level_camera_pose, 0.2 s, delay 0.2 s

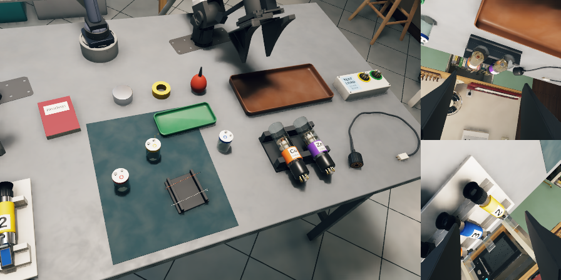R -322 528 304, 42 80 -43, 88 -48 -3, 75. L 190 516 634, 35 67 -65, 86 5 51, 75. Camera 649, 12 81 57, 99 -15 0
R420632326542580457588452497075 L548629408535567435586505551075

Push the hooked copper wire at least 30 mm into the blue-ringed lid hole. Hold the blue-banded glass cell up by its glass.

R421632326542580458588452496069 L548628408534567434586505550072
